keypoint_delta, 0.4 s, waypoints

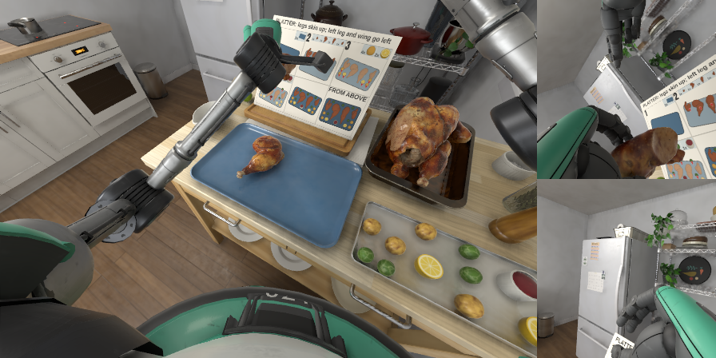R 71 49 624, -58 62 53, 15 -55 82, 22, tips 15 28 125, 24 65 125, 6 65 125, -10 40 66, -22 39 59. L 5 196 518, 0 73 68, -2 68 -73, 35, tips 17 -17 124, 23 -69 125, 7 -64 124, -10 -43 56, -22 -42 51. Base. Head 9 50. Camera 479, -1 80 60, 100 1 0

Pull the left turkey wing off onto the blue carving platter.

R500500500499502495500497503t500500500r500500501l500500501 L379610522539473528553488496t501463489i498516495m499516493r500500500l501500500 B500500500
